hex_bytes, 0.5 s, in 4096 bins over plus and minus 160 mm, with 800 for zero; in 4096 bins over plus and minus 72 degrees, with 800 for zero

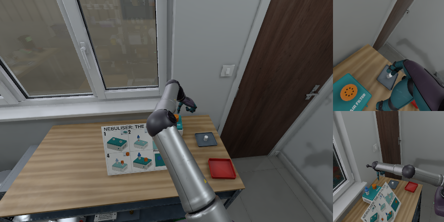R 124 602 720, -7 100 5, 97 6 23, 78, tips 15 0 125, 24 93 126, 6 94 125, -10 40 66, -22 39 59. Base. Camera 1693, 0 64 77, 100 0 0

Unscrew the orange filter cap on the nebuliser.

ADA66D8F97C27BB675311800800800800800800800800800800800800800800800800800800
